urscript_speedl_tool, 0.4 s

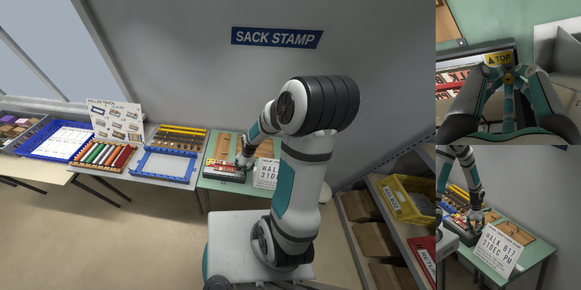R 151 755 429, 0 100 0, 29 0 -96, 21, tips 0 -20 147, 19 -6 147, 11 13 147, -10 15 148, -18 -6 146. Base. Camera 851, 0 78 62, 100 0 0

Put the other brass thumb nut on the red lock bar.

speedl(in_tool([0.001, 0.001, 0.002, -0.01, -0.02, -0.34]), a=5)
rq_move(220)
set_thumb([0.000, -0.033, 0.017])
set_index([0.038, -0.013, 0.019])
set_middle([0.032, 0.037, 0.025])
set_ring([-0.029, 0.041, 0.027])
set_little([-0.038, -0.007, 0.019])
set_base([0.000, 0.000, 0.000])
